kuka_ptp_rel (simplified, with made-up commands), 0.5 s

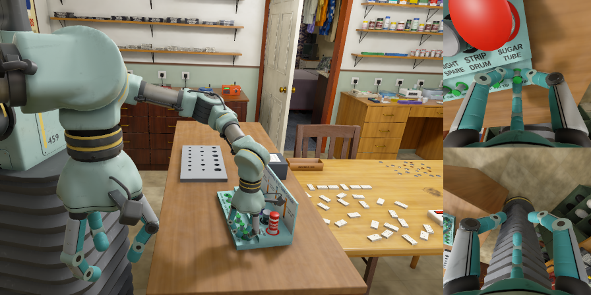R joints 134 62 -123 121 -103 104 1, 391 -323 302, 1 1 -100, -95 -32 -1, 43, tips 0 -29 147, 26 15 147, -25 15 146. L joints 77 23 -96 79 -126 90 -22, 551 113 33, 0 -1 -100, 60 -80 1, 14, tips 0 16 146, 12 -7 146, -13 -8 146. Torso joints 477. Base. Camera 579 -617 592, -14 92 -37, 98 17 4

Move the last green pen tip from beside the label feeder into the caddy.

R: PTP_REL {A1 0.04, A2 0.00, A3 0.03, A4 0.10, A5 0.01, A6 0.02, A7 0.09}
R: GRIP(42.9)
L: PTP_REL {A1 4.12, A2 4.29, A3 0.16, A4 8.00, A5 0.87, A6 3.51, A7 1.59}
L: GRIP(54.0)
L: SET_thumb({thumb_x 0.0, thumb_y 20.7, thumb_z 1.0})
L: SET_index({index_x 19.0, index_y -11.0, index_z 0.8})
L: SET_middle({middle_x -18.8, middle_y -11.6, middle_z 0.9})
